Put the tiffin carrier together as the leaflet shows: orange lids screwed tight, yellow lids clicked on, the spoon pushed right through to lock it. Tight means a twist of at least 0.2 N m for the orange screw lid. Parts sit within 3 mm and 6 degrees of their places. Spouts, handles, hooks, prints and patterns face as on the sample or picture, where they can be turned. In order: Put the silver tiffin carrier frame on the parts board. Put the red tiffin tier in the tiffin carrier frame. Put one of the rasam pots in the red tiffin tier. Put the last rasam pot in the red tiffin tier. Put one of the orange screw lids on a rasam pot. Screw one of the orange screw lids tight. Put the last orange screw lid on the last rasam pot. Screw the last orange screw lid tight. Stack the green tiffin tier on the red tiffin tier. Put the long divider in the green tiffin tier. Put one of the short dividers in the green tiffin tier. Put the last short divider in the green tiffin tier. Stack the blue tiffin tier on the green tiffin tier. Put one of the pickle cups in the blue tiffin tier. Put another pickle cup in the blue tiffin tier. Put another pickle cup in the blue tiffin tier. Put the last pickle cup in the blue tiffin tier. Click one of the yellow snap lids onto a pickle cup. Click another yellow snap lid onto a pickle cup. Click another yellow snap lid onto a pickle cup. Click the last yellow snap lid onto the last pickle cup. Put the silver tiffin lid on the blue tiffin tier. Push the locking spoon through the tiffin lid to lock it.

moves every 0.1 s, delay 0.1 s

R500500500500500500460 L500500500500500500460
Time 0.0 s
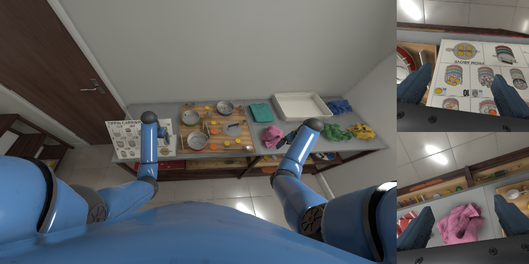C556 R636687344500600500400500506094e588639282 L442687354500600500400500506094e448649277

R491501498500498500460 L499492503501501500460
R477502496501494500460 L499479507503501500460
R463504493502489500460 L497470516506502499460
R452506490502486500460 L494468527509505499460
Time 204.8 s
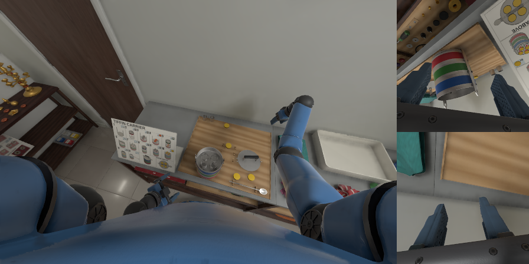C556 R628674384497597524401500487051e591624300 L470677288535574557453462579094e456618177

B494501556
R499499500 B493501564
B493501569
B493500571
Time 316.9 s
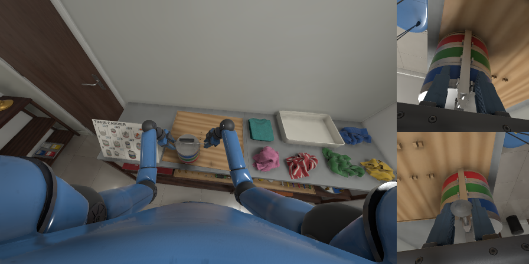C556 R513692352456590502496500400029e553649272 L463697353544590500500500600040e447650273

hold
hold
hold
R500499500
R499499500
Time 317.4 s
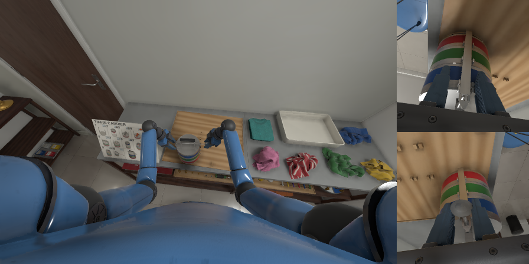C556 R514692351456590502496500400029e553649272 L463698352544590500501500600040e447650273

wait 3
R499499500
hold
R498500500
R496500500
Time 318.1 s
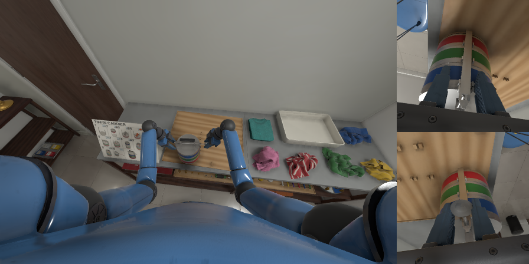C556 R514692351456590502496500400029e552649272 L463697353544590500501500600040e447650274

R494500500
R493499501
R494499500
hold
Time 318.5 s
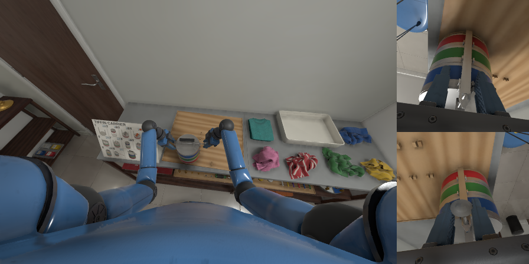C556 R512692352457590502496500400029e552649273 L463697353544590500501500600040e446650274

R497500500
hold
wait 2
R495499500
R491499500
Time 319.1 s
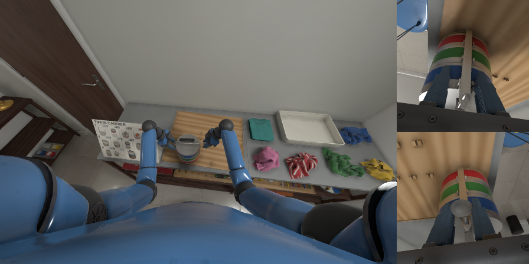C556 R512692352457590502496500400029e552649273 L463697353544590500501500600040e446650274

R490499500
R490499500
R490499500
R491500500
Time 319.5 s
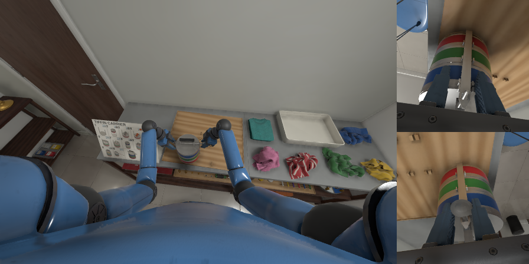C556 R509692352457590502496500400029e551648273 L463697353543590500501500600040e447650273

hold
hold
R497499499
hold
R498499499500500500521
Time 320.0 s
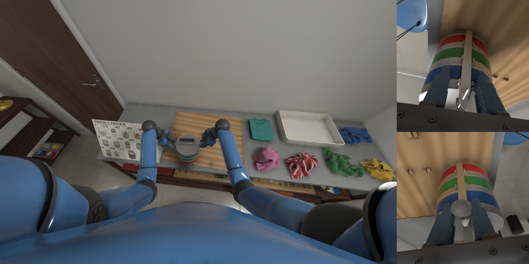C556 R507692352457590502496500400029e550648273 L463697353543590500501500600040e447650273

R500499500
R502500500
hold
hold
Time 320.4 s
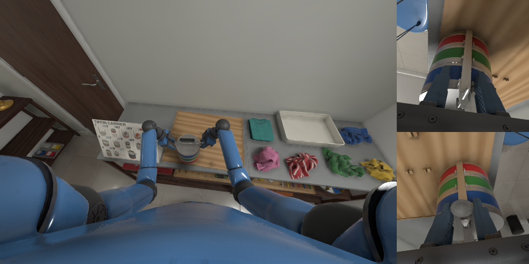C556 R508692352457590502496500400040e551648273 L463697353544590500501500600040e447650274

hold
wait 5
R500499499
hold
hold
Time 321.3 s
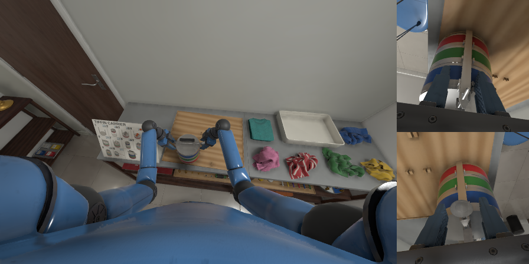C556 R508692352457590502496500400050e551648273 L463697353544590500501500600040e447650274

hold
R507498500 L495494500500500500520
R514494499500500500540 L489488500
R519487498500500500540 L487486500
R520481499500500500540 L487486499
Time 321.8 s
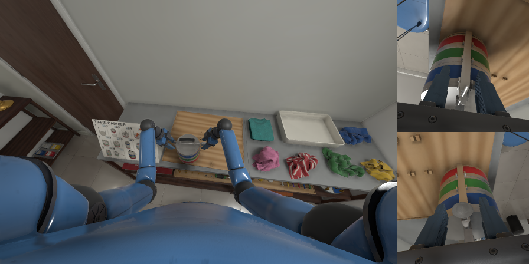C556 R510691352457590502496500400050e552648273 L461696353544590500501500600041e446650274

R519477499500500500539 L487485494502499500500
R517476499 L488485489503497500534
R513481499 L488486484505495500500
R508488499 L489487481505495500500
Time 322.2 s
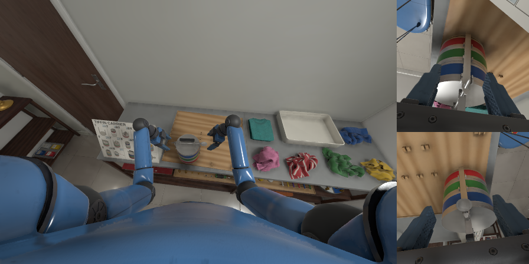C556 R519681351457590502496501400090e554648273 L455688350544590503498497600074e445651271

L491489483504496500500
L493492488503497500500
R500500500 L496497494502498500500
hold
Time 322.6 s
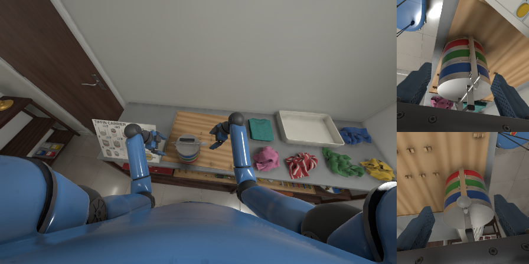C556 R521678351457590502496501400094e554648274 L450683343543589512492490599094e446653262

hold
hold
hold
hold
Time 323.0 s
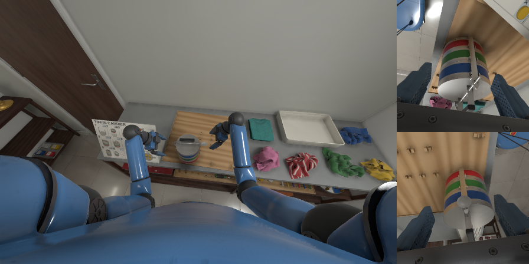C556 R521678351457590502496500400094e554648274 L450684343543589513491490599094e446653261

hold
L500499500
hold
hold
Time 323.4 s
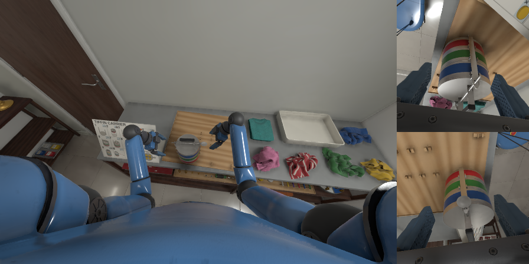C556 R521678351457590502496500400094e554648274 L450683343543589513491490599094e446653261

hold
hold
hold
hold
